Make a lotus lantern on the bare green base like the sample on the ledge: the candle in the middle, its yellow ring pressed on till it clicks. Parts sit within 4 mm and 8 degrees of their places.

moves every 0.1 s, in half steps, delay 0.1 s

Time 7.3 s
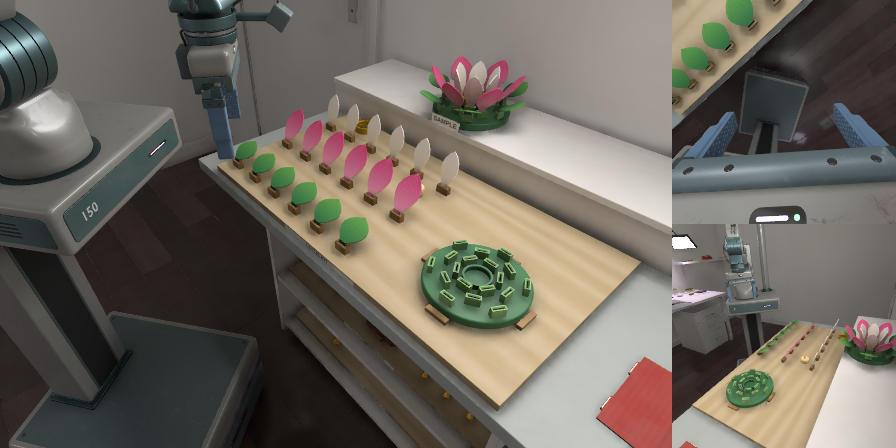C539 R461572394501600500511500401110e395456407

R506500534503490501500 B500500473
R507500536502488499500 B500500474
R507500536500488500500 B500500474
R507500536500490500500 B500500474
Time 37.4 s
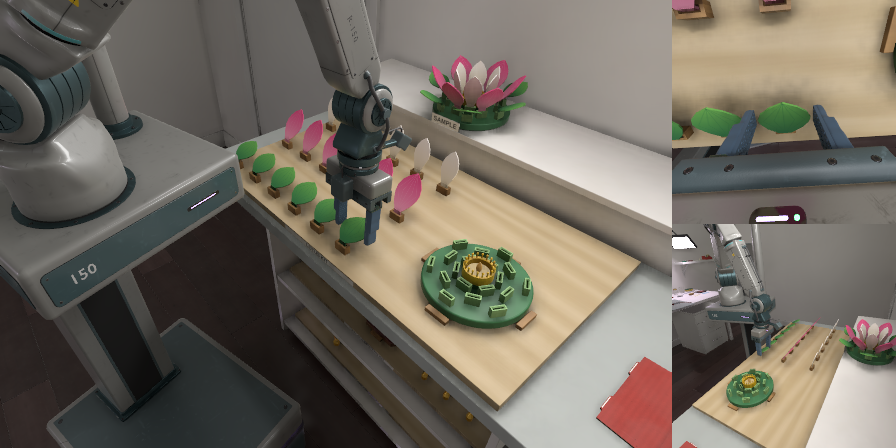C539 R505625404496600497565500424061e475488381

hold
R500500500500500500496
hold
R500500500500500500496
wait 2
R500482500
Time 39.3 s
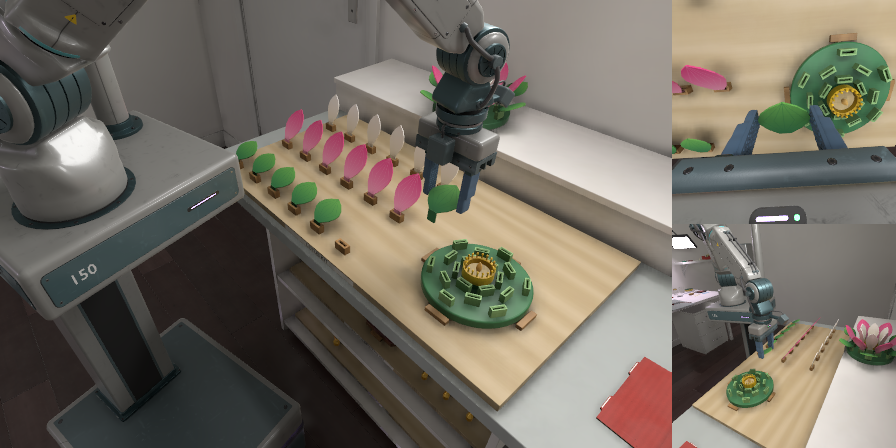C539 R544604398500600501564501423057e477492370

R609496481502500496500
R603506483
R592520488502500496500
R564534492
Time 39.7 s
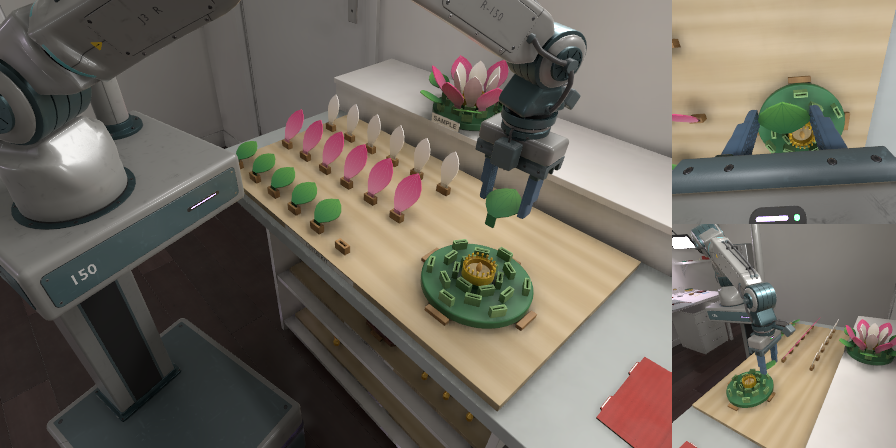C539 R568605393501600503564502423057e489511371

R534544494
R513538498
R504528499
R500514500499500498500
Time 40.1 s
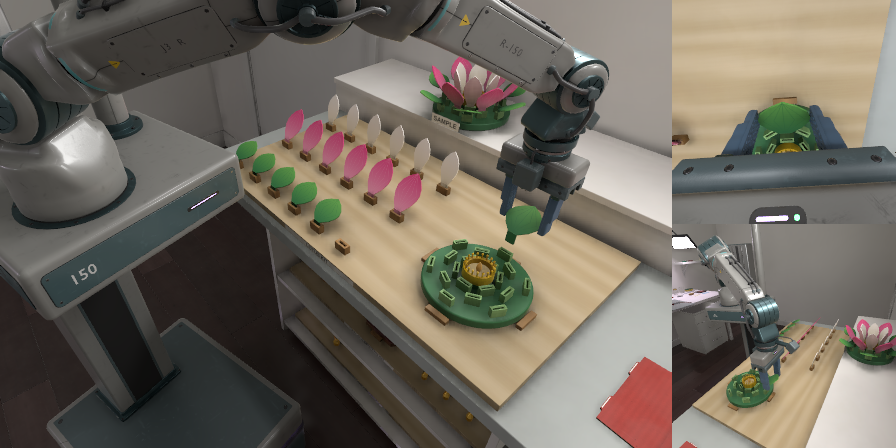C539 R573612393502600503564501423057e492519372

R497504499
hold
hold
R499504498
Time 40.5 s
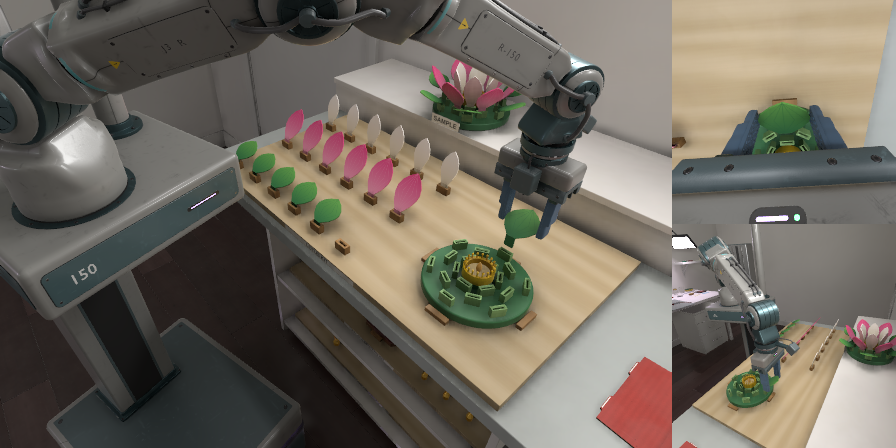C539 R572613393503600503564500423057e492519372

R497510499
R497518499501500502500
R500522500
R500526500
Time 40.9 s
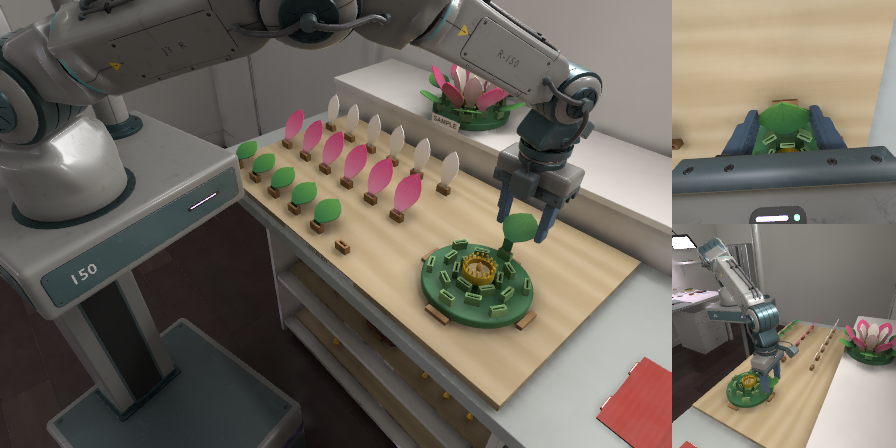C539 R572616393502600503564501423057e493522372

R497524499
R497514499
hold
R500502500
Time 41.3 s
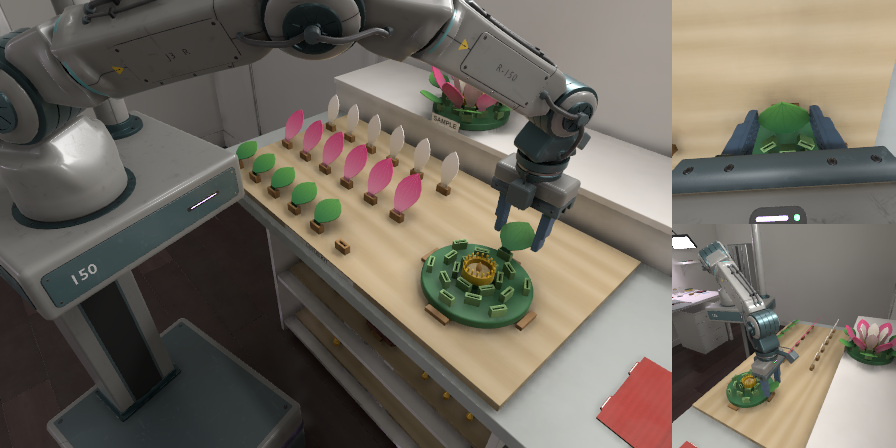C539 R572619393502600503564501423057e493523372

hold
R500500500500500500510
R500500500500500500508
hold
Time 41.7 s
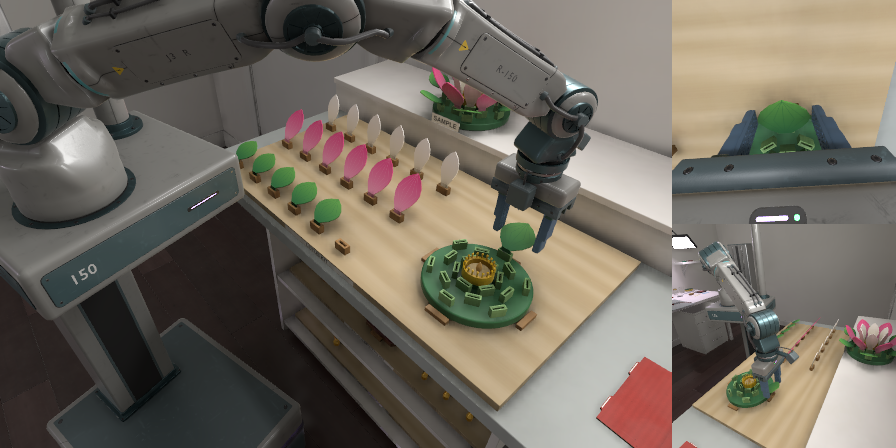C539 R572620393502600503564501423067e493523372

hold
R500496500
R499480498
R499462498
R494446499
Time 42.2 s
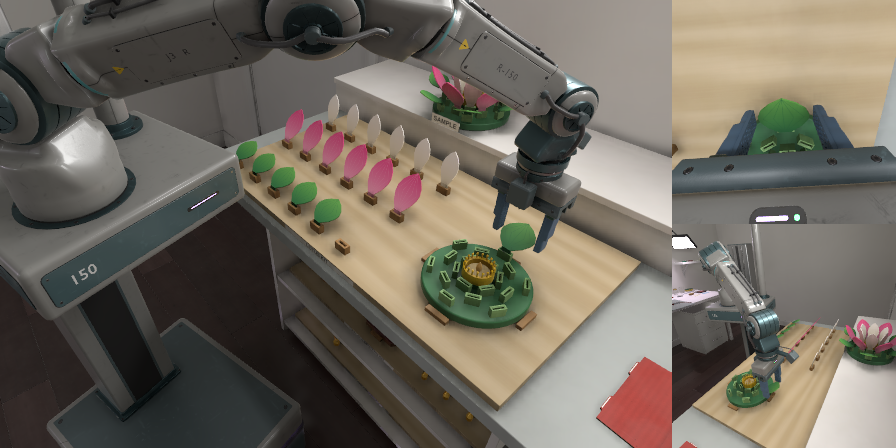C539 R572618392502600503564501423065e493523372

R487442502
R461448509498500501500e473438489
R433462518
R409482528497500502500
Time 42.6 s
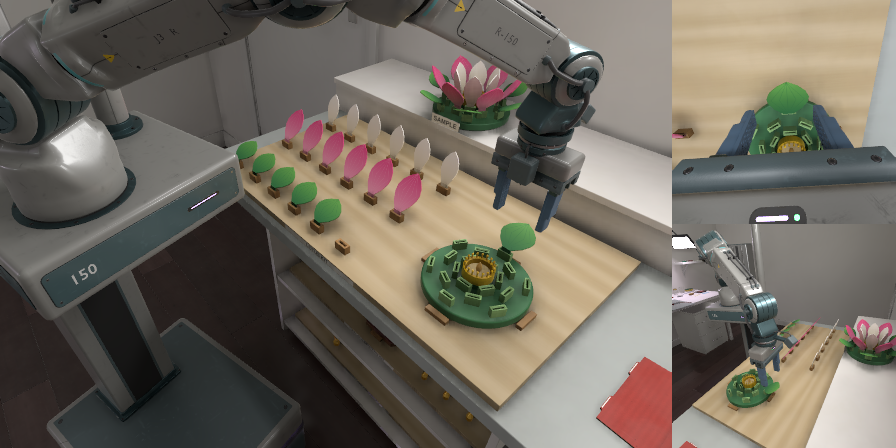C539 R569607393502600503564501423065e490513371

R396500534
R390512536498500504500
R389514534
R390514536498500504500
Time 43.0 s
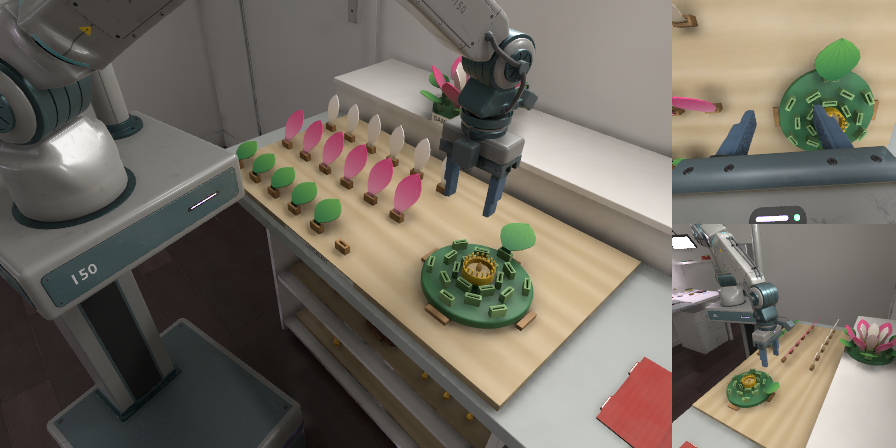C539 R545607401501600501564500423065e479494372

R391512538498500504500
R392512539498500504500
R391512535
R390512536498500504500
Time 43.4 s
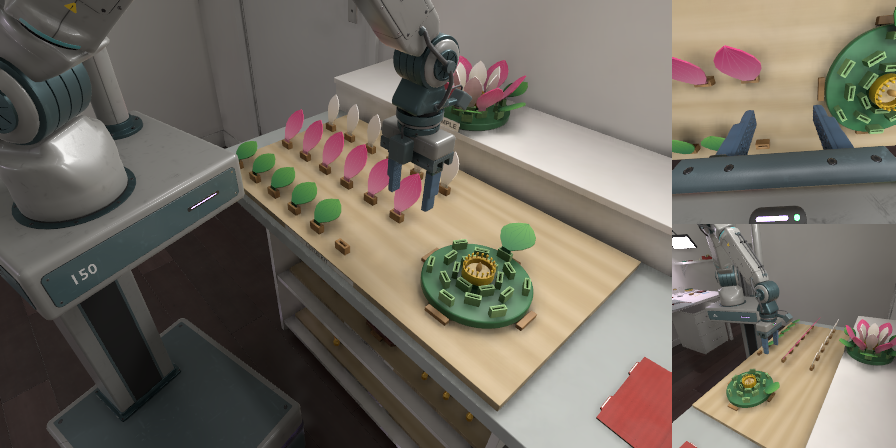C539 R523610409499600499564500423065e472485379

R393512537
R397514536498500504500
R405516531
R433522522
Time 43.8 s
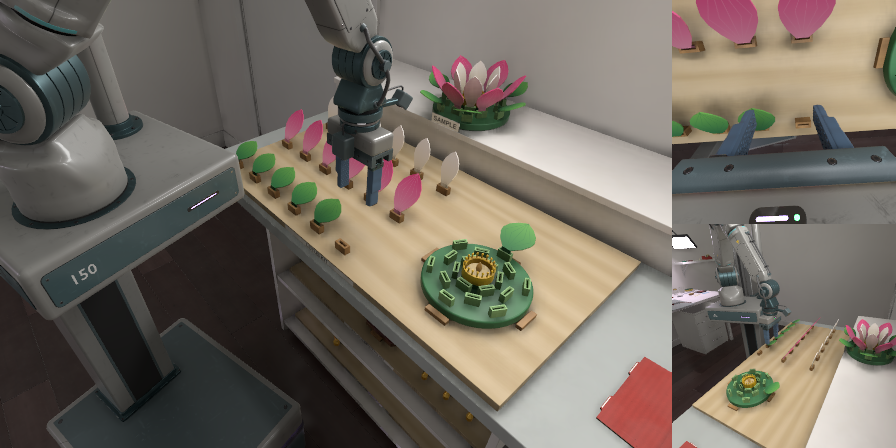C539 R503612415497600498564500423065e468480385

R463526512
R484520505
hold
hold
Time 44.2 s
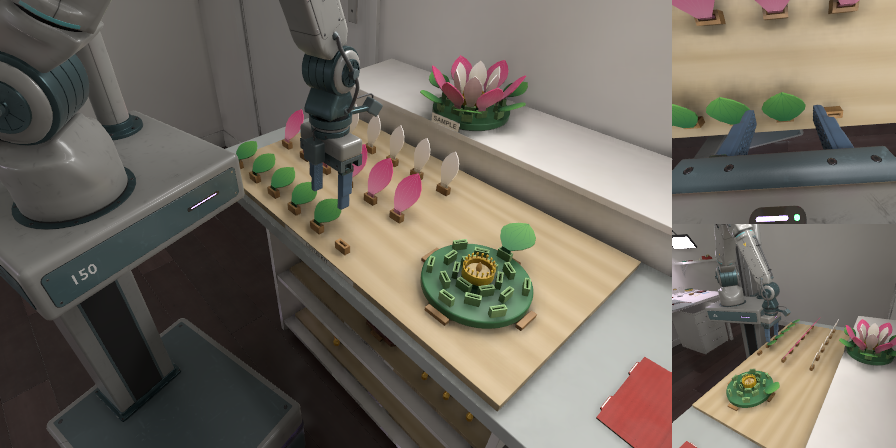C539 R494617418496600497564500423065e467480391

hold
R501510497
R498522497
R499532498
